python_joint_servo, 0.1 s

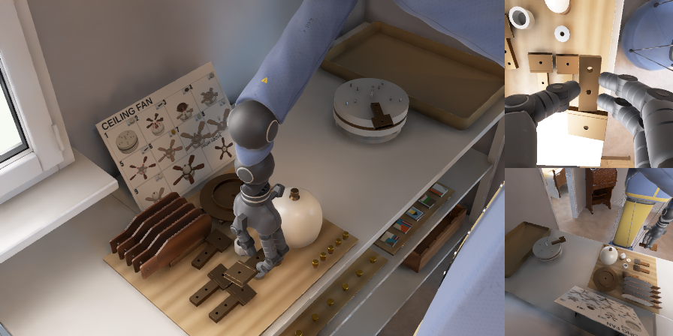R joints 101 10 -116 116 -64 0 13, 571 80 992, -1 0 -100, -100 0 1, 21, tips 0 -22 176, 15 21 177, -15 21 177. Torso joints 847. Base. Camera -21 677 1996, 53 -53 -66, -72 -69 -3
arm.servo_j([1.758, 0.176, -2.024, 2.023, -1.110, -0.003, 0.228])
arm.gripper.move(0.021)
arm.move_thumb(0.000, -0.022, 0.176)
arm.move_index(0.015, 0.021, 0.177)
arm.move_middle(-0.015, 0.021, 0.177)
torso.move(0.847)
base.move(0.000, 0.000, 0.000)

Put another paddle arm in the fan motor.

arm.servo_j([1.805, 0.282, -2.032, 2.056, -1.118, 0.038, 0.188])
arm.gripper.move(0.006)
arm.move_thumb(0.000, -0.010, 0.171)
arm.move_index(0.015, 0.011, 0.174)
arm.move_middle(-0.015, 0.012, 0.174)
